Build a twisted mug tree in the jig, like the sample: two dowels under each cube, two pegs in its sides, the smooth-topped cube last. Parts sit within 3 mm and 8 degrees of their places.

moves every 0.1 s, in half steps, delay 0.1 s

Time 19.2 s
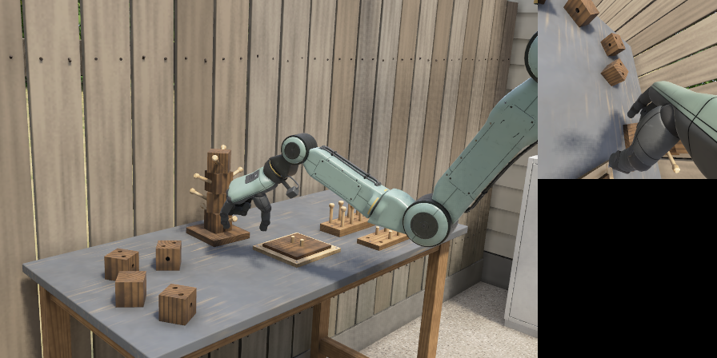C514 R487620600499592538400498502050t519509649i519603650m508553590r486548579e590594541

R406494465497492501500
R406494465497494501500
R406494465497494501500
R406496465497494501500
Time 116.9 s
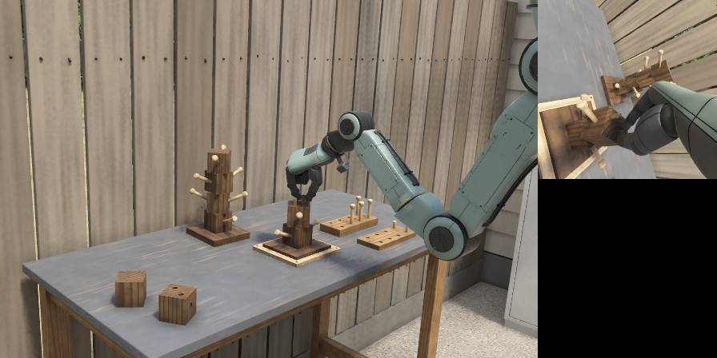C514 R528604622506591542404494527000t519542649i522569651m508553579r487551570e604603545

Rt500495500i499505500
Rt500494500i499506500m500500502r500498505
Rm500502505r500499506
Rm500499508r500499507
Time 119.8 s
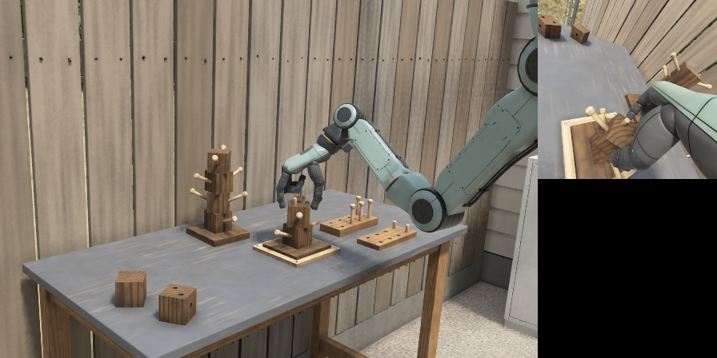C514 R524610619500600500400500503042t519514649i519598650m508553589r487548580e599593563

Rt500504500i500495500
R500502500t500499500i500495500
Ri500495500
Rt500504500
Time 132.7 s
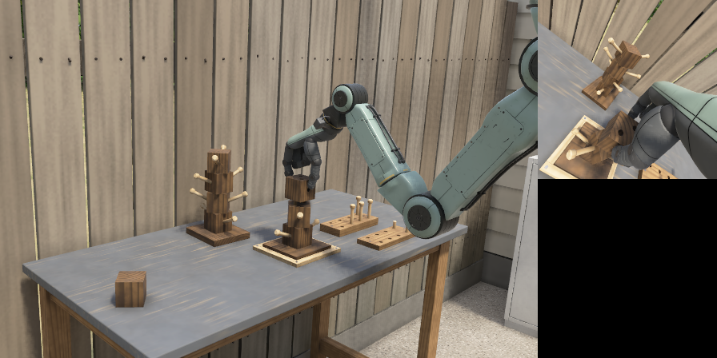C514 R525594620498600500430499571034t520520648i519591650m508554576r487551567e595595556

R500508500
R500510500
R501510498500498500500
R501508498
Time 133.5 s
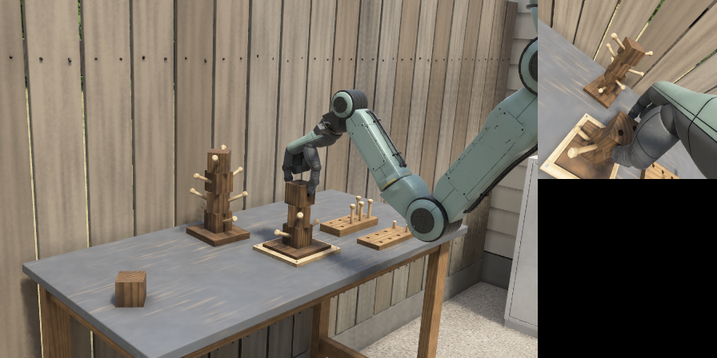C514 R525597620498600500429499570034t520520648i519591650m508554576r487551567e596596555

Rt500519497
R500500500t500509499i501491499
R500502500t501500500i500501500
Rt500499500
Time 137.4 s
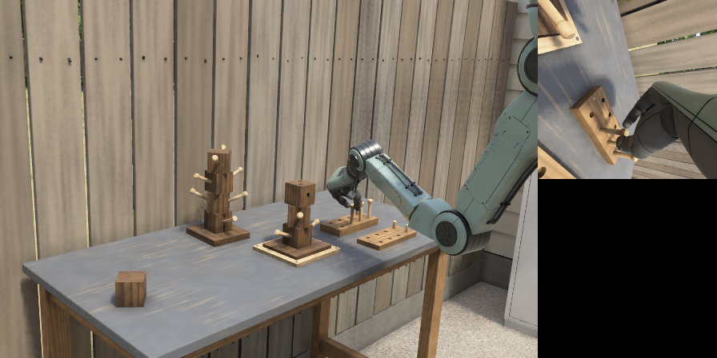C514 R568623665544577546428500569007t519538649i521575650m508552590r487549580e611602551

Rt500501499i500498499
Rt501506498i501494498m500500499r500500499
Rt501511496i502490496m500499496r500500496
Rt501514496i502487496
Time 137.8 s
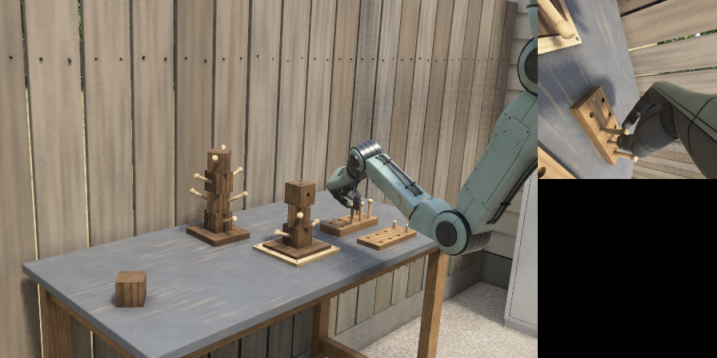C514 R568623665544577546428500569003t519540649i521572650m508552590r487549579e611602551

Rm500500496r500500496
R500496500t501511497i502489497m500500496r500500497
R500480500t501509497i502490497m500500496r500500497
R499462497t501508498i501492498m500500496r500501497
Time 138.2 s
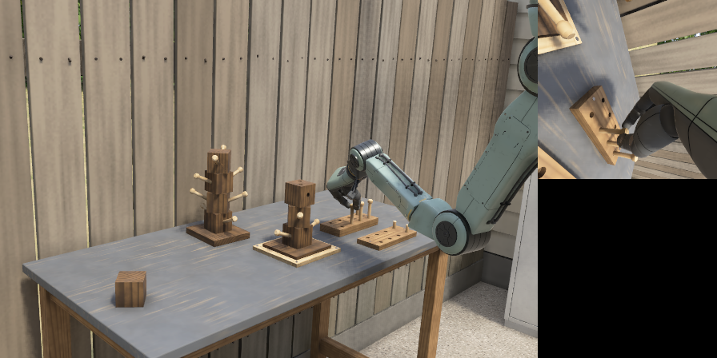C514 R568622665544577546428500569001t519541649i521571650m508552585r487549574e611602551

R497450482506500506500t501507498m500500496r500501497
R493444463511500512500i501493498m500500496r500501497
R488450443517500518500t501506499m500500497r500501497
R484460431521502523500i501494498m500501498
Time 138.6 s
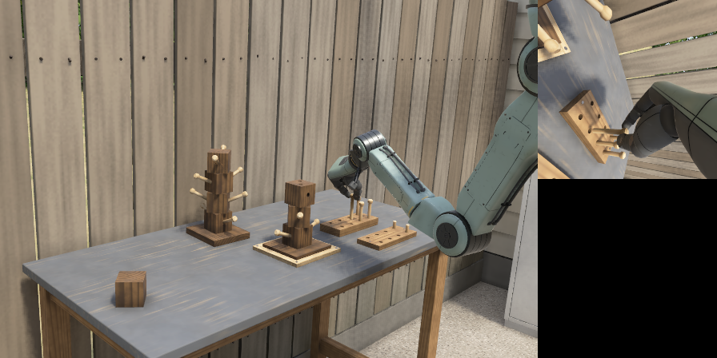C514 R567612661540577550428493569001t520541648i521571650m508552579r487550570e611603549

R484472424523502524500m500502499
R483478421525502525500
R481480420525502525500r500500501
R481480420525502525500
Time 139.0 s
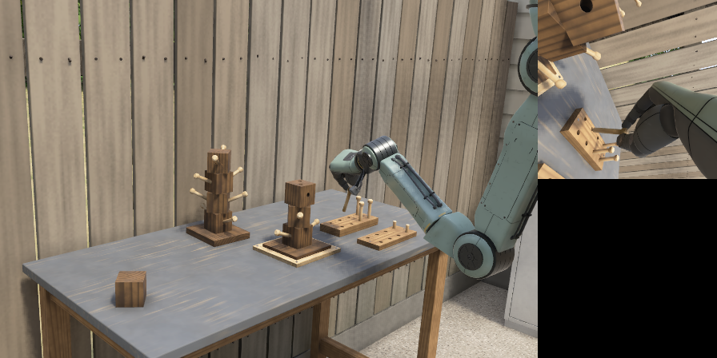C514 R562605645527573563432468566003t520541649i522572650m508554577r487551568e619609533

R480480422525502525500t500505498m500499501
R480480426525502525500
R480482426525502525500
R481482425525502525500
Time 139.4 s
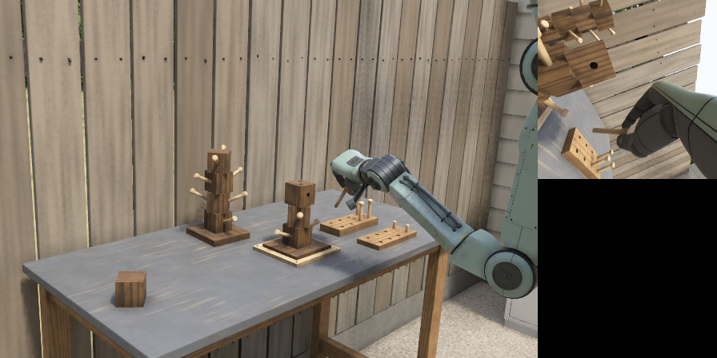C514 R558599629515564575441444559002t519541649i522571650m508553578r487551569e630611518

R480484422525500525500
R480484419525500525500
R479486424523500524500
R479488431523502524500
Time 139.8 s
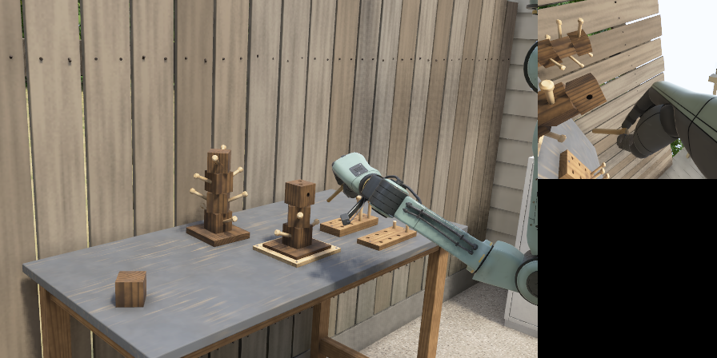C514 R553594612505550586454424547002t519541648i522571650m508553578r487551569e641611511

R476492443525500525500
R472496454524498522500
R470504477515500514500
R472510499507500507500
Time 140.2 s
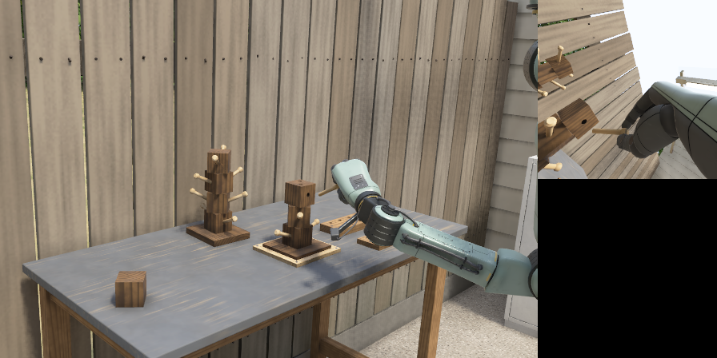C514 R548591599497534594469410532002t519541648i522571650m508553578r487551569e645611512

R482510506502500504500
hold
hold
hold
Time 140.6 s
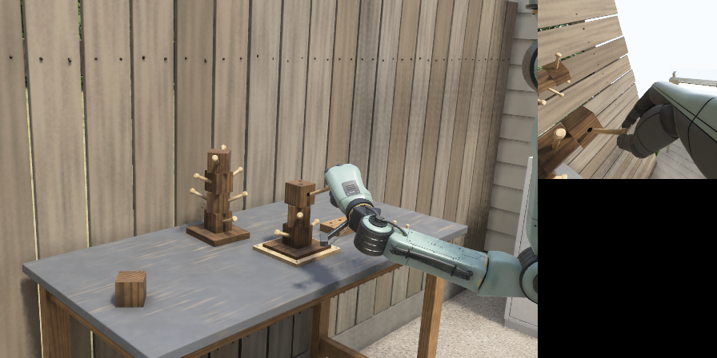C514 R544593599496531595473408529002t519541648i522571650m508553578r487551569e641611513

R499502502502498501500t501506499r500500501
R498504503503498502500
R497504505503500502500
R494502506
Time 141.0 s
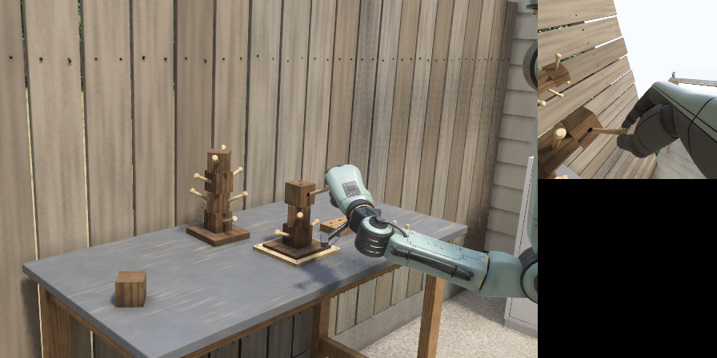C514 R544593599495530595473408528002t519541649i522571650m508553578r487551570e641611513

R494502506
R494504506
R494504506
R497504505
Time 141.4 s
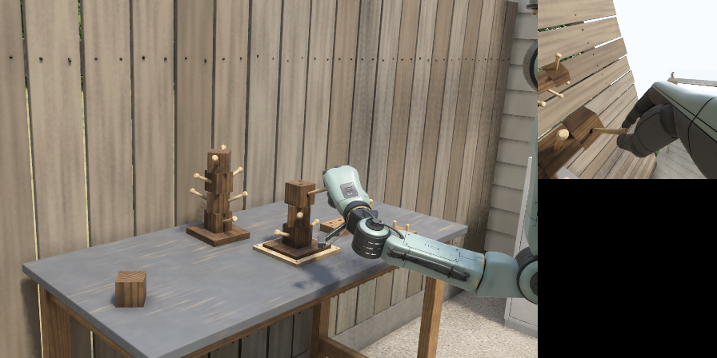C514 R542594601495529596474407527002t519541649i522571650m508553578r487551570e640611514

R497504505
R495502504
R495504504
R494506506502500501500
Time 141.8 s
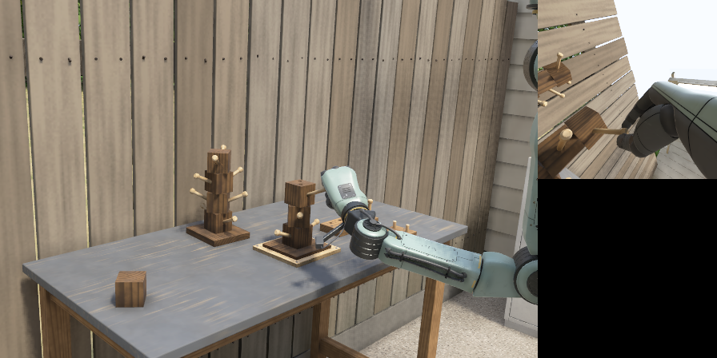C514 R541594602495529596474407527002t519541649i522571650m508553578r487551570e638611514

R493506507
R494506506502500501500
R494506506503500502500
R492506505
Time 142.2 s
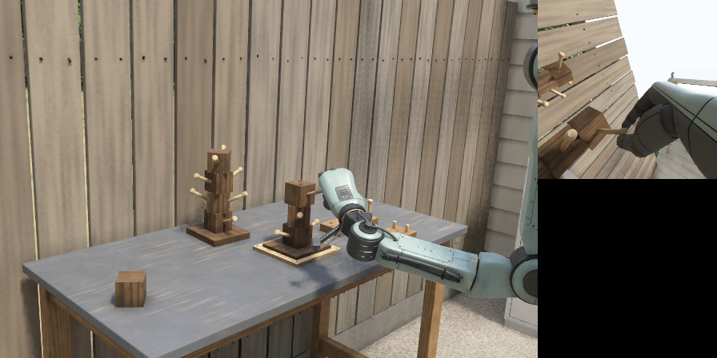C514 R540596603495528596475407526002t519541649i522571650m508553578r487551570e637611514

R495506504502500501500
hold
R500500500t502506498i500495498
hold
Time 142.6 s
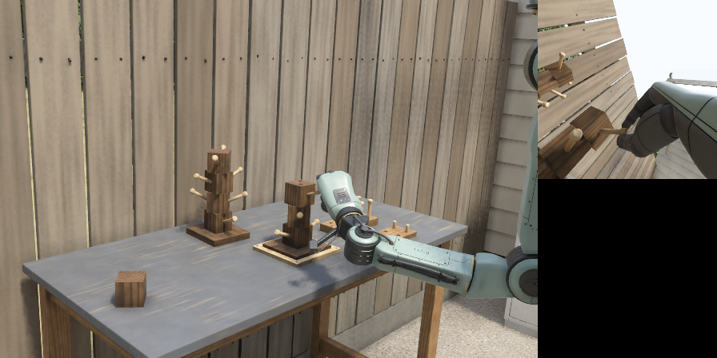C514 R539597604494526596476406524002t519541649i522571650m508553578r487551570e635611515

hold
Rt502505499
Rt500502500i500497500
R501502498t499500500i500500501
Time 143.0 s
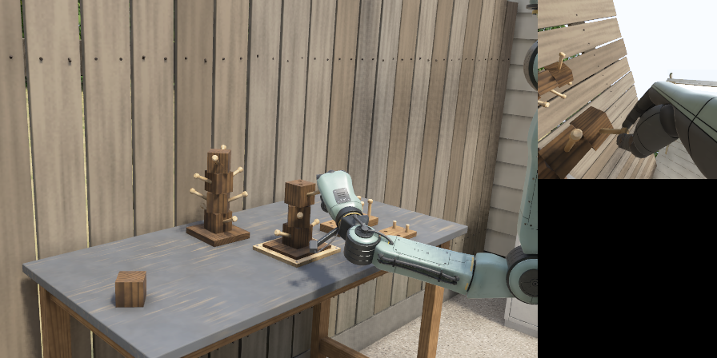C514 R539597604494526596476406524002t520541648i521572650m508553578r487551570e635611515

Rt500499500i500501500
hold
Rt500499500i500501499
Rt500498500i499502500
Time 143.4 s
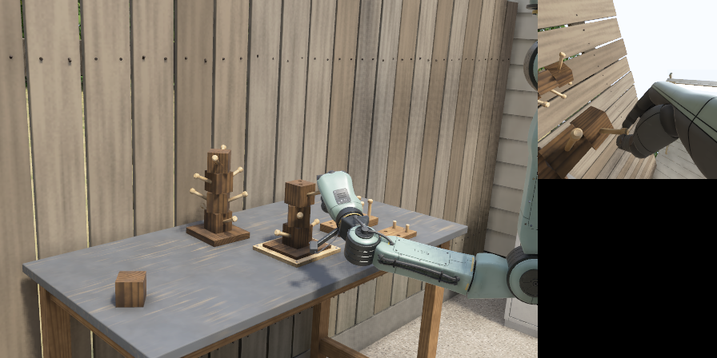C514 R539597604494526596476406524004t520540649i521573650m508553578r487551570e636611515

Rt500495500i499505500m500500501r500500501
Rt500495500m500498504r500498505
Rm500497505r500499506
Rm500498505r500499506
